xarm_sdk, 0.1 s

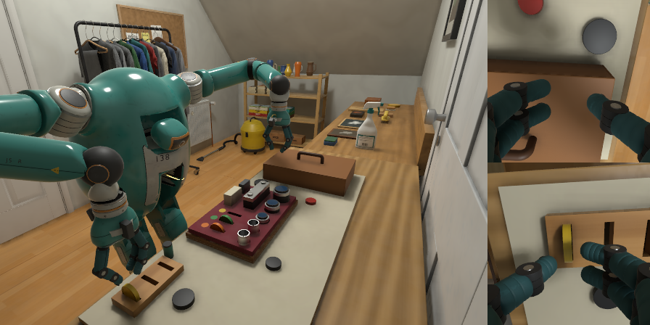R 342 -357 95, 0 0 -100, 0 100 0, 20, tips 0 -19 146, 12 18 147, -12 18 147. L 383 328 165, 0 0 -100, -100 -1 0, 30, tips 0 24 145, 12 -23 147, -12 -23 147. Base. Camera 775 -608 508, -47 80 -37, 87 50 -2
right.set_servo_cartesian([341.6, -357.5, 94.9, -179.9, 0.1, 179.7])
right.set_gripper_position(133)
right.move_thumb(0.0, -18.8, 145.6)
right.move_index(11.5, 18.0, 146.8)
right.move_middle(-11.5, 18.0, 146.9)
left.set_servo_cartesian([382.6, 327.8, 165.5, 179.9, 0.0, -89.5])
left.set_gripper_position(206)
left.move_thumb(0.0, 24.4, 145.5)
left.move_index(11.5, -23.3, 146.7)
left.move_middle(-11.5, -23.1, 146.6)
base.move(0.0, 0.0, 0.0)

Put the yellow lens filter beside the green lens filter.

right.set_servo_cartesian([341.6, -357.5, 82.8, -179.8, 0.1, 179.7])
right.set_gripper_position(134)
right.move_thumb(0.0, -19.3, 145.6)
right.move_index(11.5, 18.1, 146.7)
right.move_middle(-11.5, 18.1, 146.8)
left.set_servo_cartesian([382.3, 327.7, 165.7, 179.9, 0.0, -89.5])
left.set_gripper_position(207)
left.move_thumb(0.0, 24.2, 145.4)
left.move_index(11.5, -23.5, 146.6)
left.move_middle(-11.5, -22.5, 146.6)
base.move(0.0, 0.2, 0.0)
